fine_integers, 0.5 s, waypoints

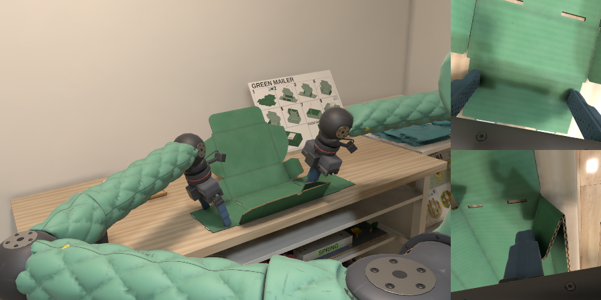R 695 -164 52, 36 10 -93, -93 1 -36, 0. L 757 122 17, 0 -31 -95, -100 0 0, 110. Base. Camera -189 614 566, 82 -46 -33, -51 -86 -5
69505,-16414,5167,-19841,19694,-2769,0,75685,12179,1695,20462,-20531,3290,10999,0,0,0

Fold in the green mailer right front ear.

70367,-16512,8365,-19744,19665,-2777,0,75553,12009,252,20346,-20649,3257,11000,-6,7,-1
